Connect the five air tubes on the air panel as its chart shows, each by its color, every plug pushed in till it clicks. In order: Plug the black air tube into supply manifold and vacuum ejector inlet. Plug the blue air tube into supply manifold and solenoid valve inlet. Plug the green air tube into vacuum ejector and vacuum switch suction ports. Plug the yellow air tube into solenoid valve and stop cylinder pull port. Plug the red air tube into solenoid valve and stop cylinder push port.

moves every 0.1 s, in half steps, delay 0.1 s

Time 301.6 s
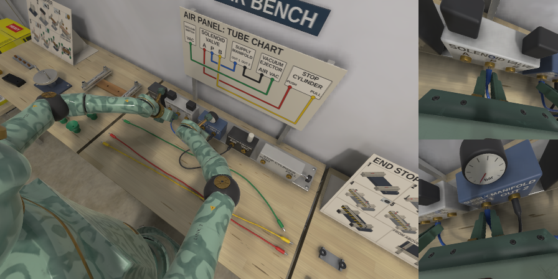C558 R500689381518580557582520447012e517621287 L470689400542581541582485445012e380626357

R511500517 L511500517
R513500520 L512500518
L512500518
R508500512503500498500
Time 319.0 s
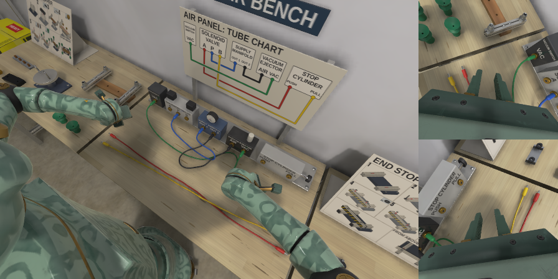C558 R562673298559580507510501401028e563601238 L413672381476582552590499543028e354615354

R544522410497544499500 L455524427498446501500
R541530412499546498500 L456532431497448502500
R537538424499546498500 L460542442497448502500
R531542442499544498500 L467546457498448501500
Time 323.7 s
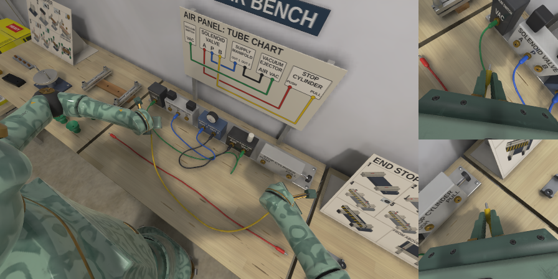C558 R586679301554580525542499409012e566603222 L450678380495583556600501506012e379623358

R504522557503456501500 L593518526501550497500
R503528553501456502500 L590522525501550497500
R505534542500454500500 L579530523499552498500
R503534531500456500500 L563536521499550498500
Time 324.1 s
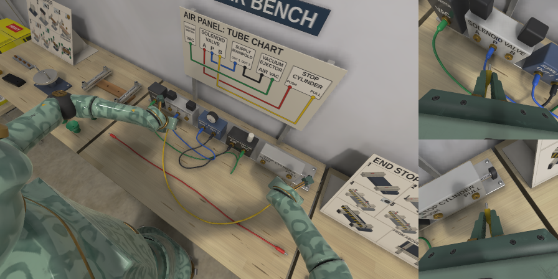C558 R588684313543580541569500428012e565604226 L470682386516583554595501470012e388625358

R500526519501466502500 L539532513501540497500
R498516508501478502500 L519524507501528497500
R499510503 L505514504
R500506500500496500500 L499508503500504500500
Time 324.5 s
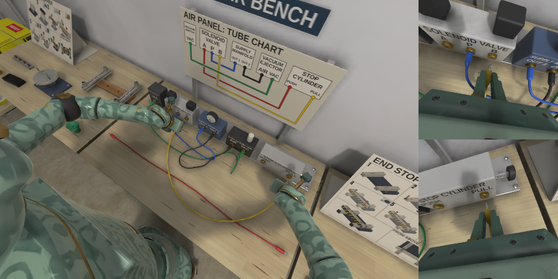C558 R588689317533580550584500445012e565606228 L478688388530583548584500446012e390627357

R500504500 L498504501
hold
hold
hold
L500500500
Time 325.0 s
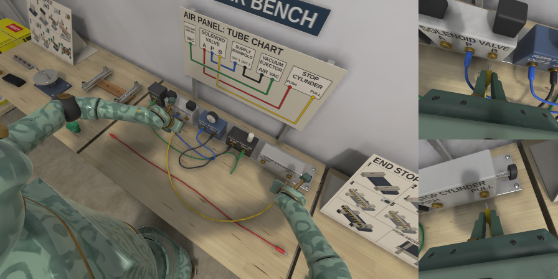C558 R588690317532580550584500446012e565606228 L478689389530583548584500446012e390627357

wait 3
R501498502 L501498502
R503498505 L503498505
R505498508 L507500507
R507498510 L507500507500502500500
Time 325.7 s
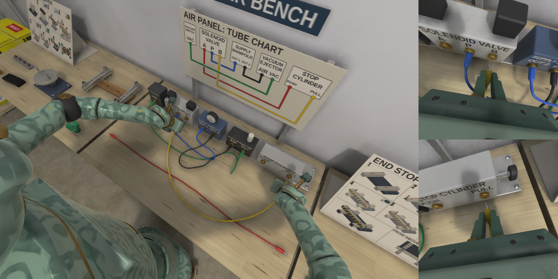C558 R588689318532580550584500446012e565606229 L478689389530583548584500446012e391627357

R508498509 L505500508
R505498508 L505498508
R505498508 L505498508
R505498508 L505500508
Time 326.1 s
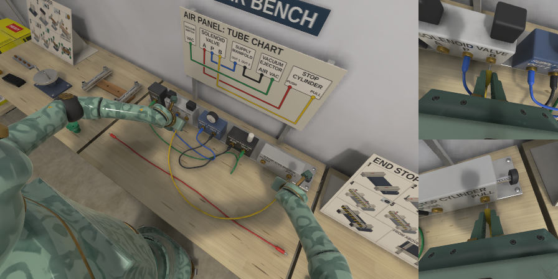C558 R590689320532580550584500446012e564606231 L480690391531583547584500445012e392627357

R505498508 L505500508
R505498508 L505498508
R507498510 L507500510
R509498513 L508500512
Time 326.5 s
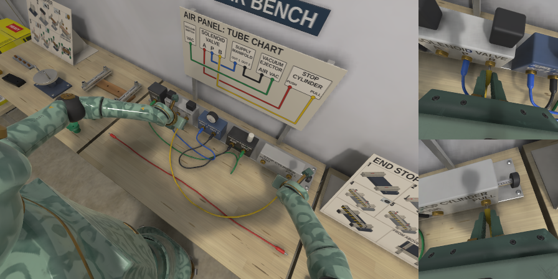C558 R591689322532580550584500446012e564606233 L481690393531583547584500445012e394627357

R510498515 L509500513
R509498513 L509500513
R511498517 L511500517
R513498520 L512500518
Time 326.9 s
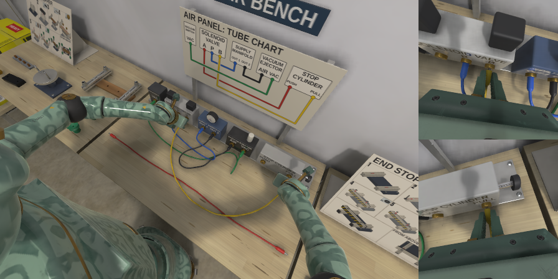C558 R592689323532581550584500446012e563606235 L481689394530583547584500445012e396627357

R513500520 L512500518
hold
R508498512
R505498508 L505500508
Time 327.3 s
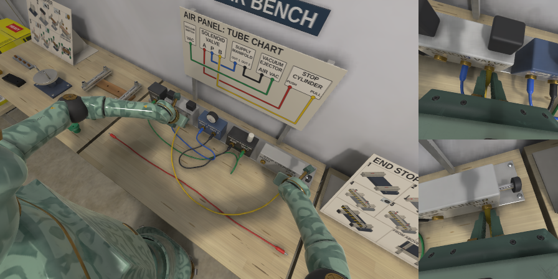C558 R592689324532581549584500446012e563607237 L482690395530583546584500445012e397627357

R503500505 L502500503
R500500500 L500500500
R498498497 L498500497
R498498497
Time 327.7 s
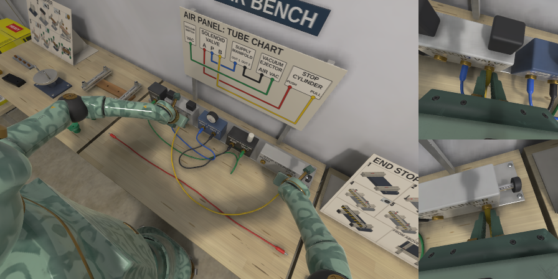C558 R592689324532580550584500446012e564607236 L482690395531583547584500445012e396627357

R498498497 L498500497
hold
hold
R498498497500500500516 L498498497500500500516
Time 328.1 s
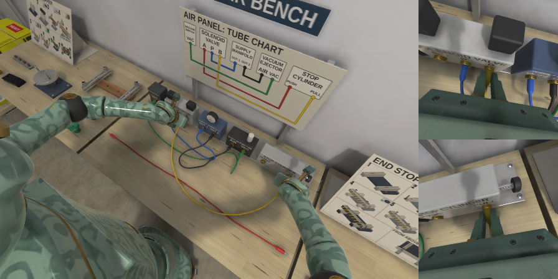C558 R592689324533580550584500446012e564607235 L482690395531582547584500445012e395627357

hold
L498498497
hold
R498496497 L498496497
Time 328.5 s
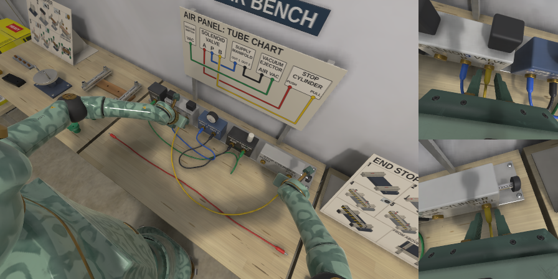C558 R592689323533580550584500446028e564607235 L482689394531582547584500445028e395627357

R495484492 L496484493
R490474485500504500500 L490472488500496500500
R489470479500516500500 L479464482500486500500
R485468469500528500500 L466460477500472500500
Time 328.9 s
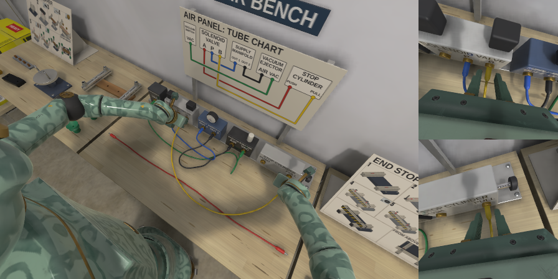C558 R591686321534580549583500444028e564605232 L480686392530582548585500447028e394626357

R480464454500540500500e505480475 L442454469500458500500
R474462438500550500500 L420452464502450499500
R470464431500552500500 L406458465502446499500
R469470427498554501500 L398468468500446500500
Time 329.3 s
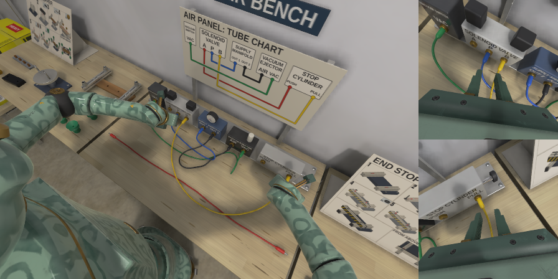C558 R586678310547580537561500421028e565601226 L466676386514582555597499476028e387623359

R469480422498554501500 L395480470501446502500e462480503
R468488421498554501500 L393486471501444502500
R467494419498554501500 L392492472499444503500
R466498417498556501500 L390500473499444503500
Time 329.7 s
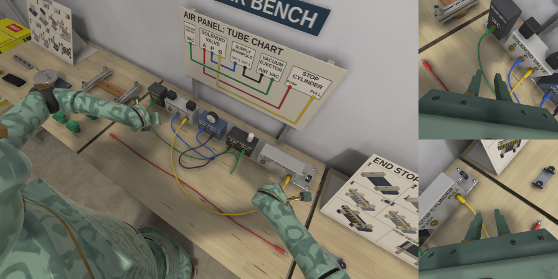C558 R579674294557580517527501404028e566600221 L444672380492582557599499515028e378620359

R466504417498556501500 L389506476501446502500
R469514418498554501500 L389514476500446500500
R471524419497554502500e500498507 L392524477498444501500
R475534424497554502500 L400532481499444503500
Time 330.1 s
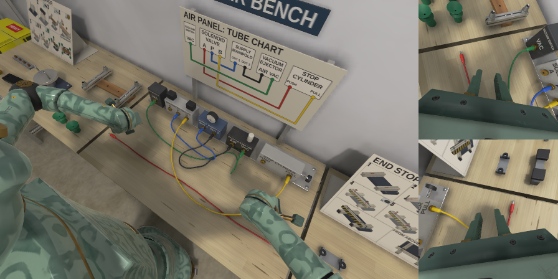C558 R572675277559581494487501401028e566600220 L421674375471582549585499552028e367616358

R483540440498554501500 L416542485499444503500
R490542454498550501500 L437544491499450503500
R494534473498538501500 L463536495500462500500
R499520487498524501500 L483524496500476500500
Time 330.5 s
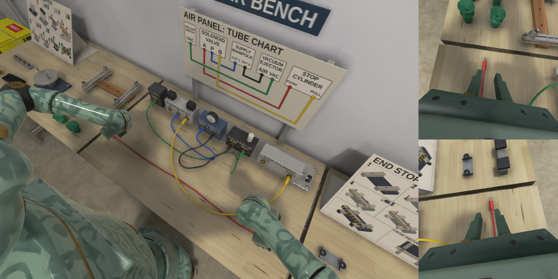C558 R569683265552581472452501412028e566601223 L405683372454581535560500580028e361616357

R500510496498512501500 L493512497
R499504498 L497504499
R499502498
hold
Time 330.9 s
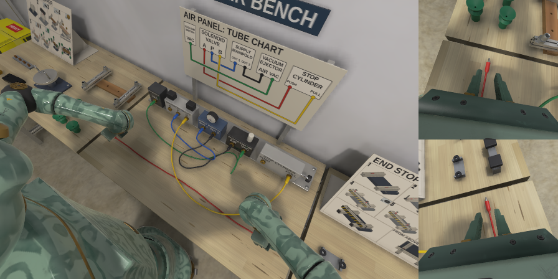C558 R569686264549581468445500416028e565602225 L404685372451582532554500584028e362617356

hold
R508504495 L493504504
R517510489500498500500 L482512509
R529528482 L469530515
R535544477500496500500 L464544518
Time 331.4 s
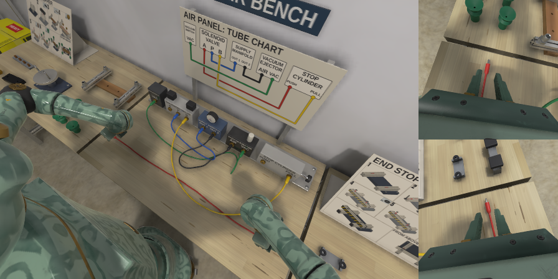C558 R571687263549581468446500416028e566603224 L402687373451582531554500584028e360618356

R527548483 L472548516
R515546490502496499500 L484546508500502500500
R507534496 L492534503
R502520496 L497522499
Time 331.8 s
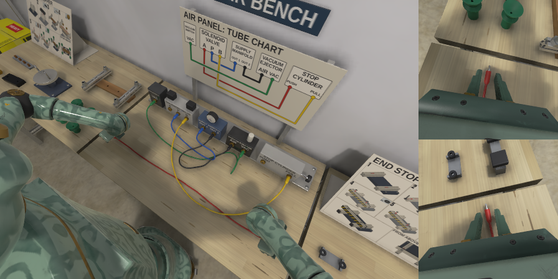C558 R577697260550581469448500415028e565608222 L396697376451581531555500584028e357622353

R499510498 L500510500
R500506500 L500504500
hold
hold
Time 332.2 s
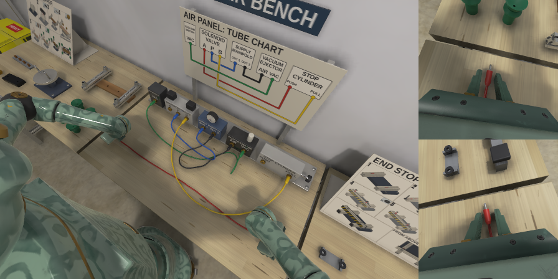C558 R577700259550581469448500414028e565609222 L396700376451581532555500584028e358623353

R500502500501498502472 L500500500500500500472
hold
R500502500500500500500
hold
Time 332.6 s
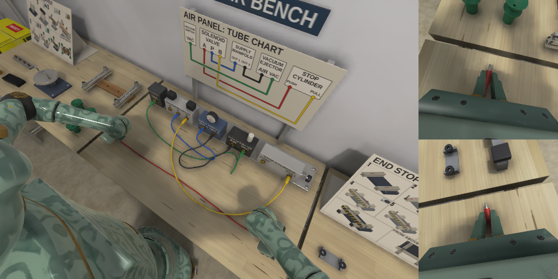C558 R577700260550581470449500414012e565609222 L396700376452582532555500584012e358623353

hold
hold
R500488500 L502488499
R499472506500498500500 L506474501500502500500
R495450522500490500500 L516452506500510500500
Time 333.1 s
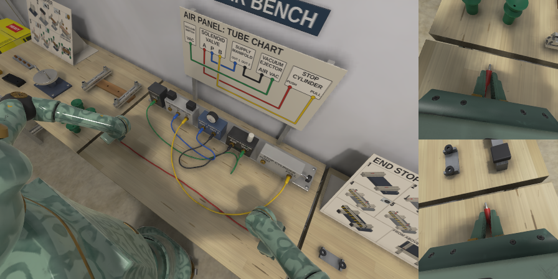C558 R577699260550581470449500414012e565609222 L396699376451581532555500584012e357623353

R489434543500478500500 L529438512500522500500
R486436564500464500500 L546436523500536500500
R483448577500454500500e501474523 L559444529500548500500
R483460587500450500500 L568456532500552500500
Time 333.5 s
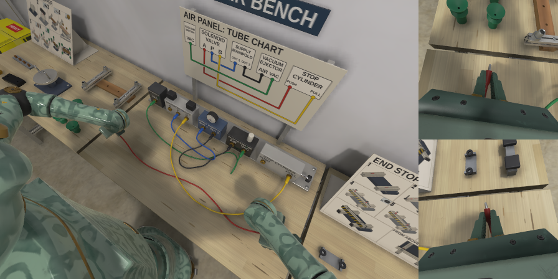C558 R576688266553581476459500409012e566604222 L401689378456582537564500577012e357619354

R480466591500448500500 L574466533500552500500
R480474594500448500500 L579474534500552500500
R480482594502448499500 L580480536502554499500
R479490597503448501500 L582488535502554499500
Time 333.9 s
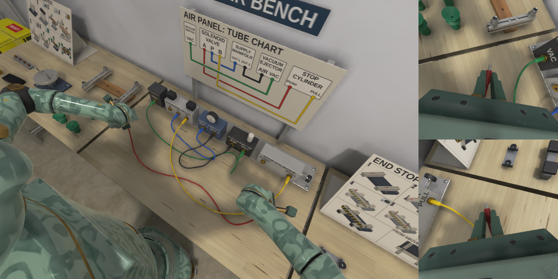C558 R571680288559581499500499400012e565601229 L418680386475582552590501543012e361618356

R478496595501448502500 L581494533500554500500
R478500595501448502500 L581500533499554498500
R478506595503448501500 L579508534501554497500
R480516594503448501500 L577518534501552497500
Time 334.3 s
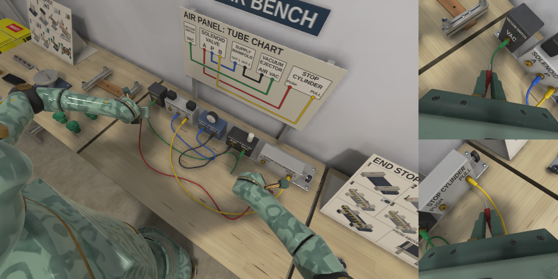C558 R567679308554581521538499407012e564602237 L436678394497582558600501504012e366619357

R484524589500446500500 L574526533499552498500
R488532577500448500500 L563532528499554498500
R491536560503450501500e492514517 L547536522501552497500
R495532537503460501500 L528530513501540497500
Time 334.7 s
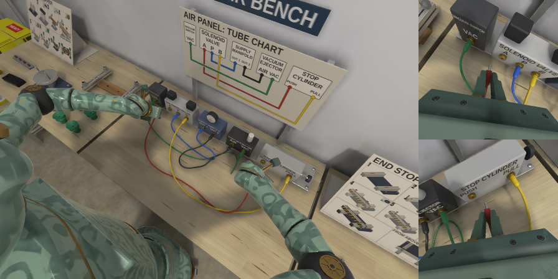C558 R563684328542582540570499429012e561606244 L451684401519582554594501465012e371621358

R498524518501472502500 L513522506500528500500
R500514507501486502500 L506516501500514500500
R501506502 L503510501
R502504499
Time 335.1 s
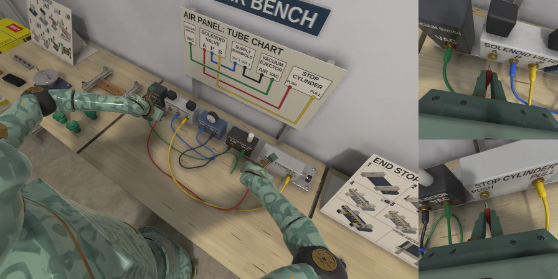C558 R563689334532581549584500446012e560607246 L456689403531582549584500446012e372622358

hold
hold
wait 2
L500500500
R502500503 L502500503
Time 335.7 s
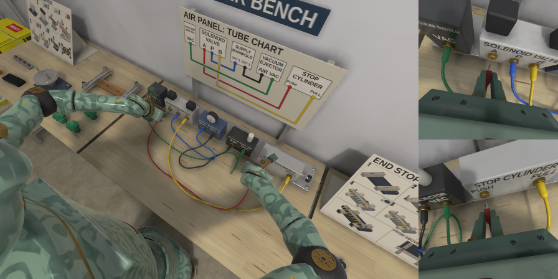C558 R563690334532581549584500446012e560608246 L456689403531582549584500446012e372622358

R504498507 L504500507
R505498508 L508498509
R507498507 L508498509
R507498507 L505498508
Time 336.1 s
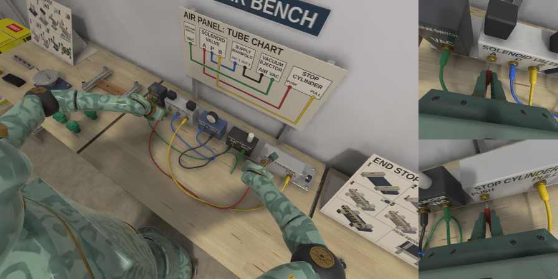C558 R564690335532581549584500446012e560608247 L457689405531582549584500446012e373622358

R505498508 L505498508
R504498509 L505498508
R505500508 L505500508
R505500508 L505500508
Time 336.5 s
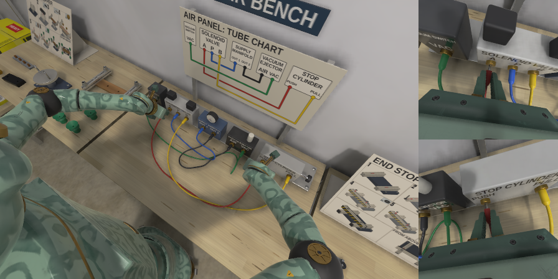C558 R565690337532581549584500446012e559608248 L459689407531582549584500446012e375622358

R507500510 L507498510
R508500512 L508498512
R509500513 L510500515
R509500513 L509500513
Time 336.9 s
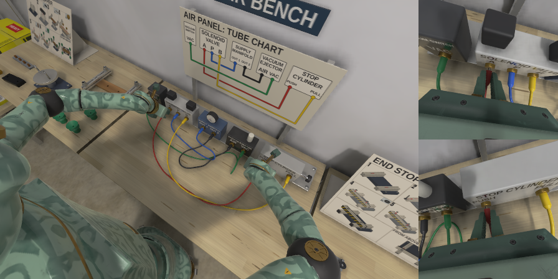C558 R566689338531581549584500446012e559608250 L460689408531582548584500446012e377622358

R511500517 L510500515
R512500518 L510500520
R513500520 L513500520
hold
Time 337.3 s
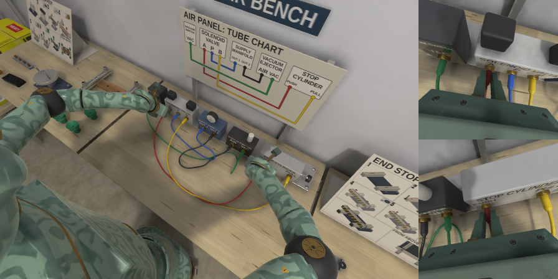C558 R567689340531582548584500446012e558608251 L460689409531582548584500446012e379623358

R507500510 L507498510
R504500507 L504498507
R502500503 L501498502
R499500498 L499498498
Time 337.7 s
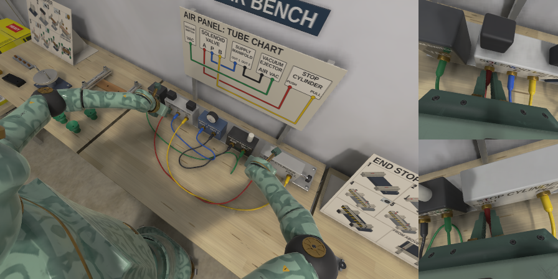C558 R567690340531582548584500446012e558608251 L460689409531582548584500446012e379622359

R497500495 L497498495
hold
R497498495 L497498495
hold
hold
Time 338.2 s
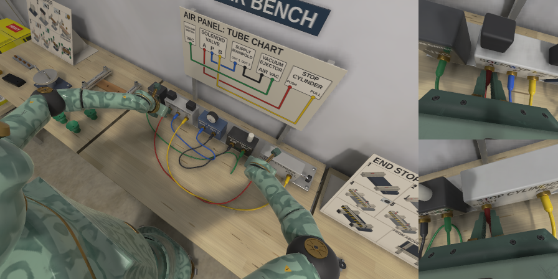C558 R567690340532581549584500446012e558608250 L460689409531581549584500446012e378623358

L499498498
hold
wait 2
R497498495500500500516 L498498497500500500516
hold
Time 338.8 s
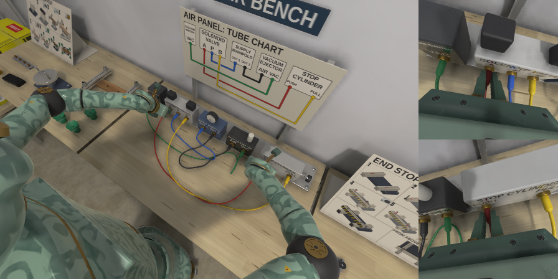C558 R567690340532581549584500446012e558608250 L460689409531581549584500446012e378623358

hold
hold
R499498498 L499496498
R496486493 L495486492
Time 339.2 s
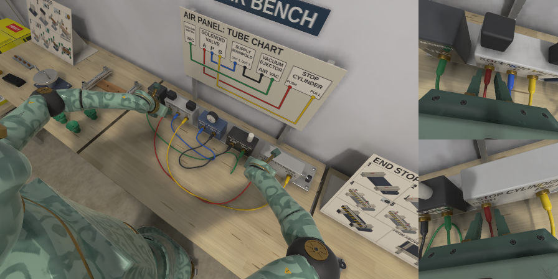C558 R567689339532581549584500446028e558608250 L460689409531581549584500446028e378623358

R492474484 L489474486
R488464477 L485466481
R488458470 L479460475
R489448453 L468448468
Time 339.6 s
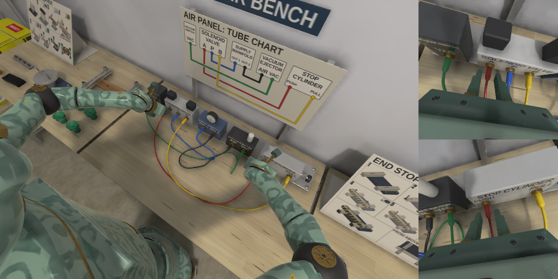C558 R565685336532581549584500446028e560605246 L458685406531581549584500446028e374620358

R492438436 L453438464
R497436426 L445436462
R502440422498500501500 L438440464
R509446418 L432446468
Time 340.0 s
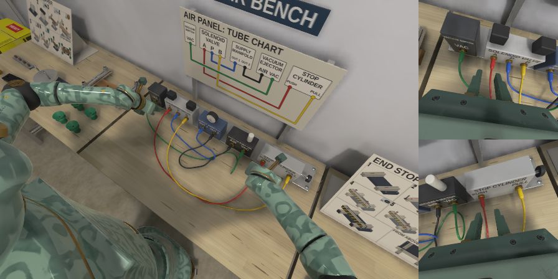C558 R563672324532581550584500446028e565599233 L449673399532581549584500446028e362614357

R513454420 L431452471
R514460426 L435458473
R512468437 L445466478
R510478456 L461478487
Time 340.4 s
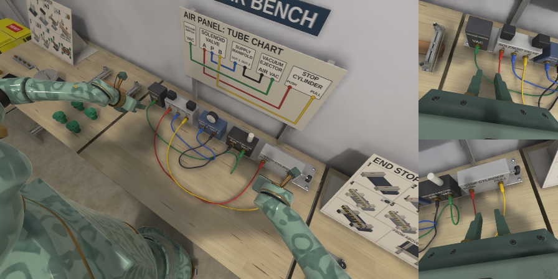C558 R566662307532581549584500446028e566595213 L435662393532581549584500446028e347608351

R507488474 L477488494
R505496490 L489494498
L497498499500500500500
hold
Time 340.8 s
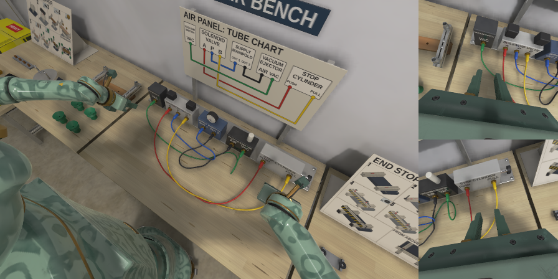C558 R567659301532581549584500446028e565595205 L429659391531581549584500446028e341605348

L500500500
hold
hold
hold
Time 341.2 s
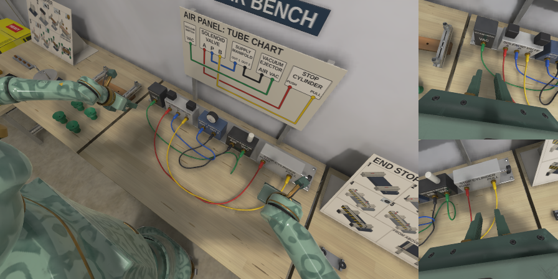C558 R567659301532581549584500446028e565595205 L429659391531581549584500446028e341606348

hold
hold
hold
